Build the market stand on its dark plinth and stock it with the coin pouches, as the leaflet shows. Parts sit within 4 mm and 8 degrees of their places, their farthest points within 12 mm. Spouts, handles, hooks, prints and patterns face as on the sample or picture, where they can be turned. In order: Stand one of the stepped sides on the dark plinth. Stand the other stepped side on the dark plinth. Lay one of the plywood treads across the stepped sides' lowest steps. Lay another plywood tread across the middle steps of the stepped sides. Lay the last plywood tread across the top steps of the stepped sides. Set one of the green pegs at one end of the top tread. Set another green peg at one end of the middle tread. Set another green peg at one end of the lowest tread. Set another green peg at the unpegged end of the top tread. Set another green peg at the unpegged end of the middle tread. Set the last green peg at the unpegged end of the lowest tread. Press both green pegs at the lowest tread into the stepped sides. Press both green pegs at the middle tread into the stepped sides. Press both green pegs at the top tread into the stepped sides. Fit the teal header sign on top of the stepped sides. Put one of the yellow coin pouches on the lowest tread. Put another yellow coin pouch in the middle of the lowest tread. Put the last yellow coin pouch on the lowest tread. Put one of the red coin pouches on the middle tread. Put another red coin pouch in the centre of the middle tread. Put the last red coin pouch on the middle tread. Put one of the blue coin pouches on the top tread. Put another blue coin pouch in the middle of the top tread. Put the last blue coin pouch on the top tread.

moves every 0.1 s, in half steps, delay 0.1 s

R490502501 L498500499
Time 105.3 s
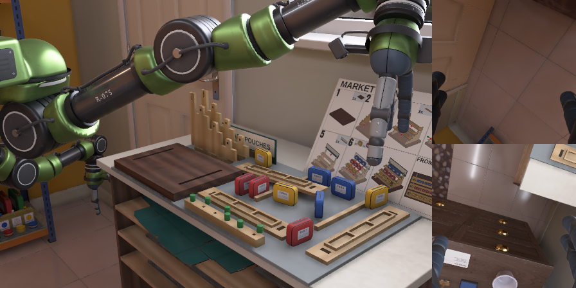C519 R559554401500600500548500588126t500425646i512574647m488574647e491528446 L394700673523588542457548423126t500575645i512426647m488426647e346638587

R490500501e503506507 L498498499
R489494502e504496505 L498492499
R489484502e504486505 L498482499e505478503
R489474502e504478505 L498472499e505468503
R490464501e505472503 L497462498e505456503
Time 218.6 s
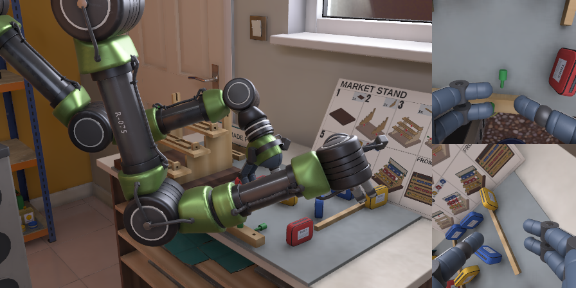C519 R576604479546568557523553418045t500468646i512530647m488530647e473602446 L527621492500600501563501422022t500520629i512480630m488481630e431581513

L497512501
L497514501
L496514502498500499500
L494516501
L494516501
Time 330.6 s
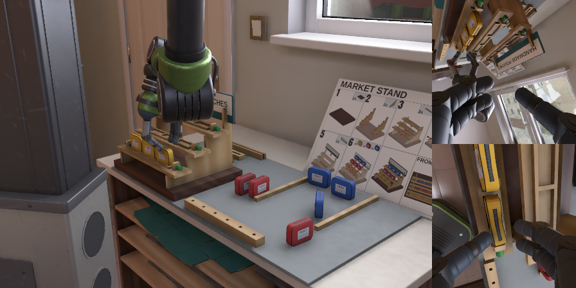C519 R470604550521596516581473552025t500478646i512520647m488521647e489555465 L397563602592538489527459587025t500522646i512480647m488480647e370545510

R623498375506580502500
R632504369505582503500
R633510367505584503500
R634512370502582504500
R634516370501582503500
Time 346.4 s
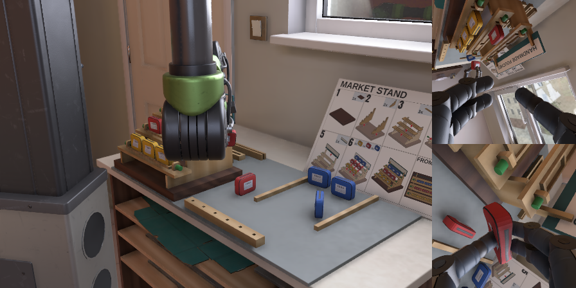C519 R503595543517571569496431572008t500486645i512511646m488512646e494559431 L398563602592538489527459587025t500522646i512480647m488480647e370545511

R345480594495588540500
R351494613481586543500
R366504627469582544500
R397510631456572541500
R426514626449562534500
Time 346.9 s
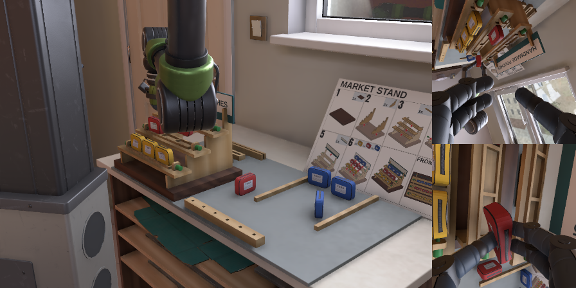C519 R474594565533584543558446561008t500486645i512511646m488512646e486553470 L397563602592538489527459587025t500522646i512480647m488480647e370545510

R461516603454546527500
R484516571463532516500
R499512538476518511500
hold
hold
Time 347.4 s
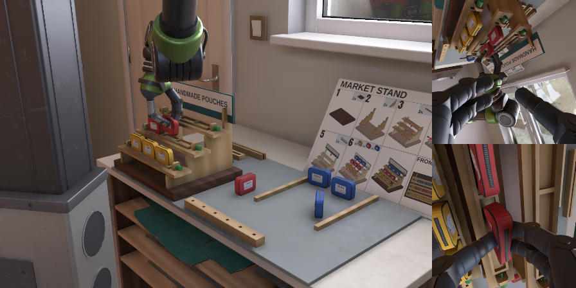C519 R469597579529595514576468556008t500486645i512511646m488512646e483539496 L398563602592538489527459587025t500522646i512480647m488480647e370545510

hold
hold
hold
hold
hold
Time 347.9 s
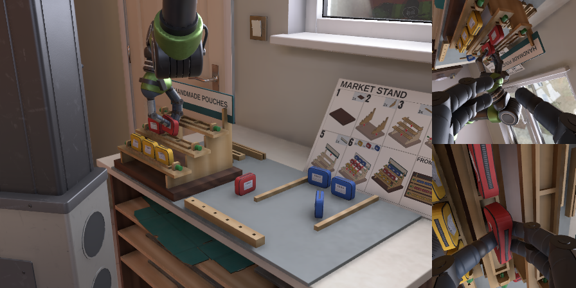C519 R469598579529595513576469557008t500486645i512511646m488512646e483538496 L397563602592538489527459587025t500522646i512480647m488480647e370545510

hold
R503496495
hold
hold
hold
R499504494504502493500
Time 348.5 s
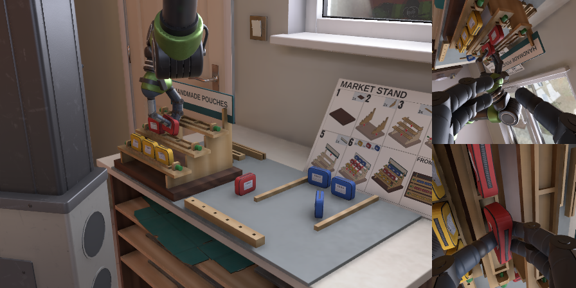C519 R469597579529595513576469557008t500486645i512511646m488512646e483538496 L398563602592538489527459587025t500522646i512480647m488480647e370545510

R498510492509502487500
R497516491
R497520493504500491500
R496520502492500487500
R494518508480500482500
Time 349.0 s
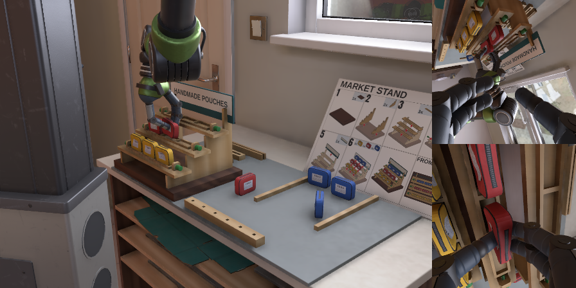C519 R468600579536592515574462555008t500486645i512511646m488512646e481539495 L397563602592538489527459587025t500522646i512480647m488480647e370545510

R494510508480500482500
hold
hold
hold
hold
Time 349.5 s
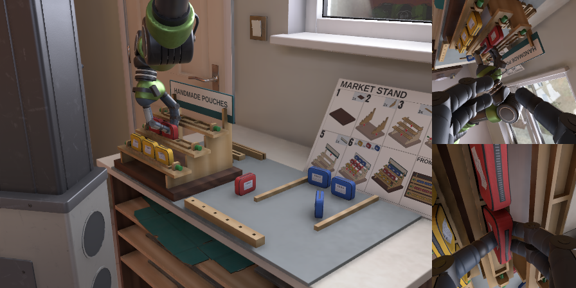C519 R467602580543590507571461559008t500486645i512511646m488512646e478532502 L397563602592538489527459587025t500522646i512480647m488480647e370545510

hold
hold
Rt500501500
Rt500498500i500503500m500502500
Rt500495501i500506501m500505501
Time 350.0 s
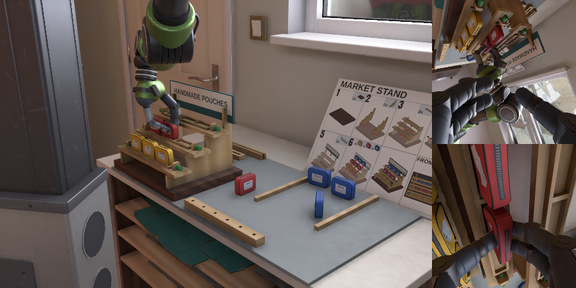C519 R468602580543590507571461559009t500486645i512511646m488512646e478532503 L398563602592538489527459587025t500522646i512480647m488480647e370545510

Rt500494501i500507501m500506501
hold
hold
hold
hold
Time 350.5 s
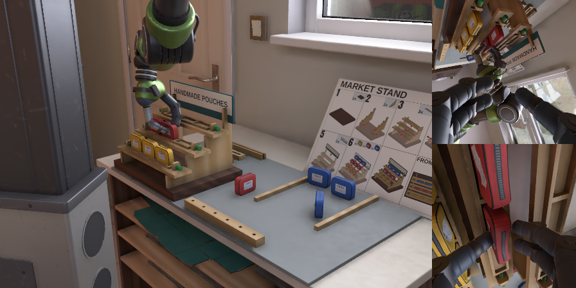C519 R468602580543590508571461559020t500480646i512518647m488518646e478532502 L398563602592538489527459587025t500522646i512480647m488480647e370545510

R496474499499498502500t500497500i500503500m500503500
R492452497500500500500
R503438485506512499500t500498500
R523444462514530497500
R559464429526554498500
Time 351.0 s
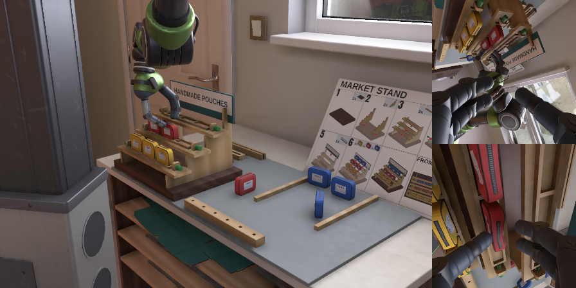C519 R468594579543590508574460554026t500478646i512521647m488521646e478535500 L397563602592538489527459587025t500522646i512480647m488480647e370545510

R591484402534574499500
R617504381538586501500
R629516374538592504500
R632528372537596505500
R632538376535598509500
